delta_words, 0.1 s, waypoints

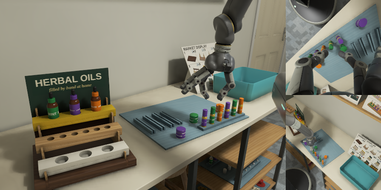R 290 323 896, -8 100 1, -100 -8 5, 31, tips 0 -28 176, 30 124 157, 0 26 178, -30 124 157. Base. Camera 475, 0 34 94, 100 0 0

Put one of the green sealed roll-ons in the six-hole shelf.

R right 4 down 14 away 1 cw 1 tipright 1 open 1t500500500i500500500m500500500r500500500 B500500500
